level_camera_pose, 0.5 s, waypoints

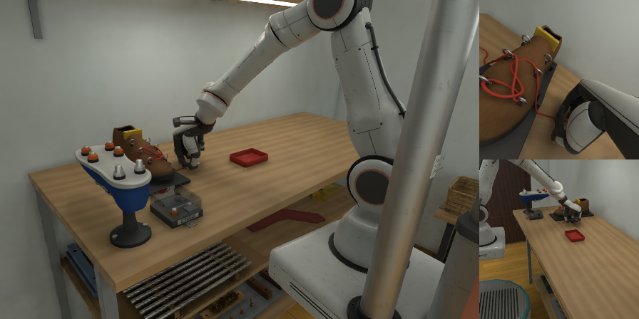R -158 447 1011, 0 100 1, -59 -1 80, 0, tips 24 57 155, 27 75 157, 9 62 105, -14 57 94, -30 55 85. Base. Camera 445, 2 37 93, 100 -4 0
R460612503500600501441499580000t500500500i500500500m500500500r500500500l500500500 B500500500

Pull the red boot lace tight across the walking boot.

R460608503500600501441500580000t500507497i500493497m500500496r500500496l501501497
